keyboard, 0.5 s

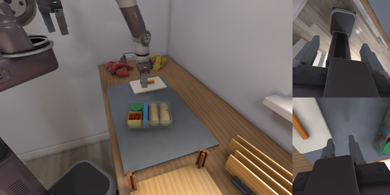R -25 398 678, 0 100 -1, 19 -1 -98, 34. L -394 147 726, 0 100 0, 82 0 -57, 94. Base. Camera 494, -2 58 81, 100 3 0

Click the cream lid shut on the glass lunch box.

R> d18 f9 w101 q5
